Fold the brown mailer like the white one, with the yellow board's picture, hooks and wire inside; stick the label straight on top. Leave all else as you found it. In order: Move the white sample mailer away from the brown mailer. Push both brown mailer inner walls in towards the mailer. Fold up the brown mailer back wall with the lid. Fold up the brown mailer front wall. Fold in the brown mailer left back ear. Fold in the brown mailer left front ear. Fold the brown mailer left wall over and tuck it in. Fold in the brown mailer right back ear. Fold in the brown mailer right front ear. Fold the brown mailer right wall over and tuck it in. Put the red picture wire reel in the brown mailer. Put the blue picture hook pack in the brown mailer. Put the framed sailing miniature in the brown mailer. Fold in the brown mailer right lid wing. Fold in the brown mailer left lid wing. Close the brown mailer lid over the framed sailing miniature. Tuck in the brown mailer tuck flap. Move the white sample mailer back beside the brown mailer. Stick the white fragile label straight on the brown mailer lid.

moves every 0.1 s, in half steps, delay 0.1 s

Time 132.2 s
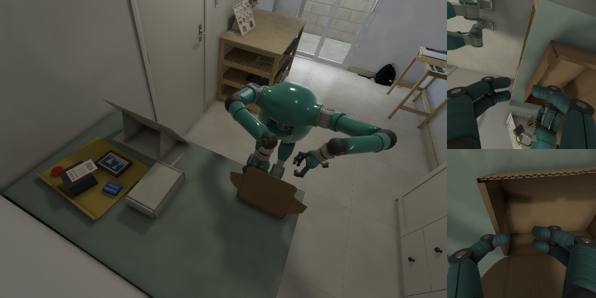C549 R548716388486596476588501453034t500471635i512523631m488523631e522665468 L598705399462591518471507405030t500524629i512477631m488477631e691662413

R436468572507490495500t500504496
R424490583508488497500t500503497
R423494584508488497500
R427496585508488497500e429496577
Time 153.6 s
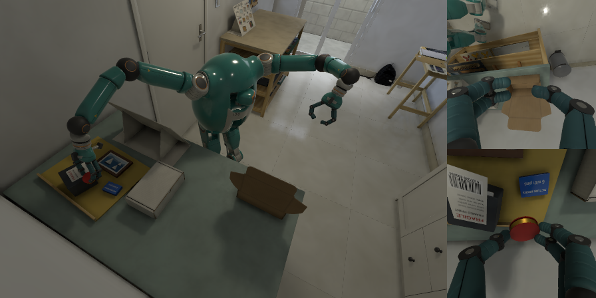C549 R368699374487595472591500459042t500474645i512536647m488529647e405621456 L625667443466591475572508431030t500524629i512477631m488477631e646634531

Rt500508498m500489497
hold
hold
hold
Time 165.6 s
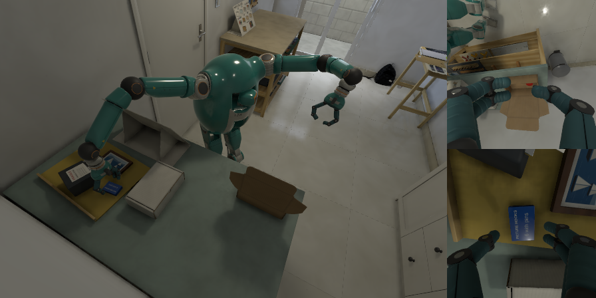C549 R380725380500600501535500594073t500455645i512545647m488545647e413631438 L626667442466591475572507431030t500524629i512477631m488477631e649634530

R499534502
R500530500
R501518498
hold
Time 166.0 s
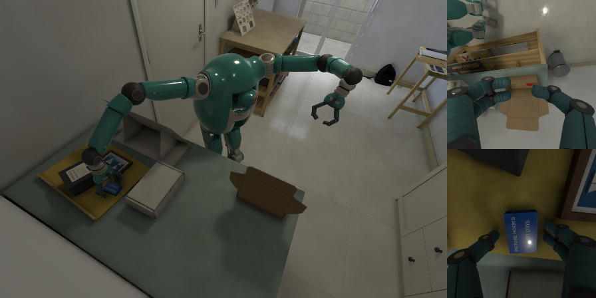C549 R379732380500600500535500594073t500455645i512545647m488545647e414636435 L626667442466591475572507431030t500524629i512477631m488477631e649634530

hold
Rt500504500i500496500m500496500
Rt500505500i500495500m500495500
R500500500t500505500i500495500m500495500
Rt500505500i500495500m500495500
Rt500505500i500495500m500495500
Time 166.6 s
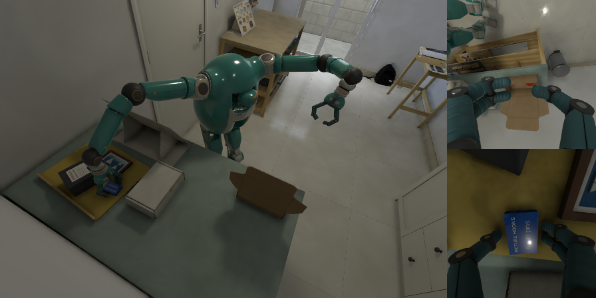C549 R379732380500600500535500594065t500459645i512541647m488541647e414636435 L626667442466591475572507431030t500524629i512477631m488477631e649634530

Rt500505500i500495500m500495500
Rt500505500i500495500m500495500
Rt500505500i500495500m500495500
Rt500505500i500495500m500495500
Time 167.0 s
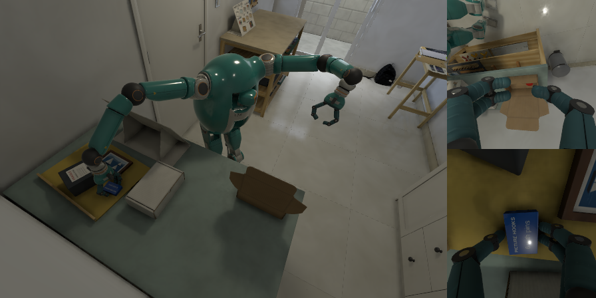C549 R379732380500600500535500594053t500465645i512535647m488535647e414636435 L626667442466591475572507431030t500524629i512477631m488477631e649634530

Rt500505500i500495500m500495500
Rt500499500i500499500m500499500
Rt500504499i500497499m500497499
Rt500509498i500494499m500494499
Rt500513497i500492498m500492498
R500498500
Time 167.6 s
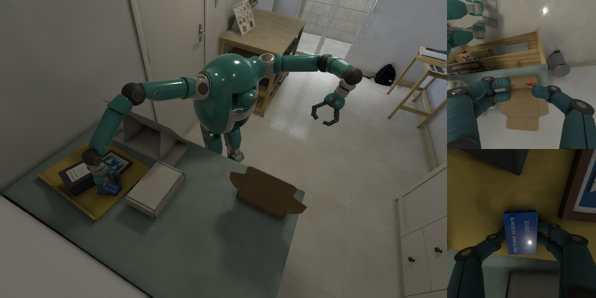C549 R379732380500600500535500594046t500468645i512531646m488531647e414636435 L626667442466591475572507431030t500524629i512477631m488477631e649634530

R500486500i500491498m500491498
R500466500
R504436498
R508412497
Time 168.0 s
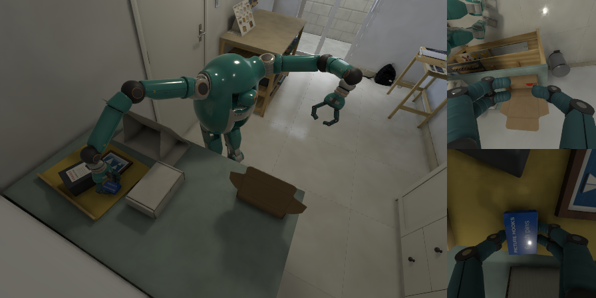C549 R379727380500600500535500594045t500469645i512531646m488531646e413634436 L626667442466591475572507431030t500524629i512477631m488477631e649634530

R516402490
R524410484
R516444487
R505480494
